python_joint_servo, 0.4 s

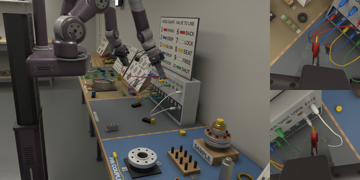R joints -17 45 -6 118 92 -17 -54, 516 -116 269, 43 -18 -88, -41 -91 -1, 14. L joints -16 14 36 123 57 -31 -10, 406 192 270, 47 32 -82, 55 -83 0, 14. Torso joints 917. Base. Camera 23 -1125 550, 31 90 -31, 95 -31 4
right.servo_j([-0.304, 0.784, -0.098, 2.060, 1.602, -0.305, -0.934])
right.gripper.move(0.014)
left.servo_j([-0.273, 0.244, 0.635, 2.149, 1.000, -0.538, -0.167])
left.gripper.move(0.014)
torso.move(0.917)
base.move(0.000, 0.000, 0.000)

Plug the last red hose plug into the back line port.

right.servo_j([-0.384, 0.853, -0.094, 1.937, 1.450, -0.274, -0.927])
right.gripper.move(0.000)
left.servo_j([-0.121, 0.265, 0.645, 2.028, 0.710, -0.441, -0.224])
left.gripper.move(0.000)
